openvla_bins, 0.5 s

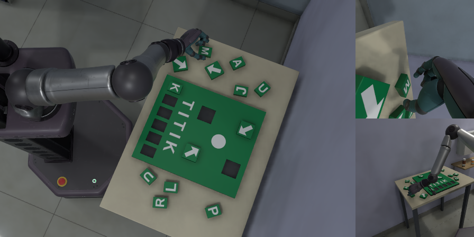R 97 -255 1460, 72 30 63, 20 -95 23, 35, tips 15 12 125, 15 81 126, 6 44 74, -10 40 66, -21 39 59. Base. Camera 1395, 0 -23 -97

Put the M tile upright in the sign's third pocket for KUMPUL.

128 131 140 128 128 128 59 128 134 128 128 119 128 128 128 128 128 128 128 128 128 128 128 128 128
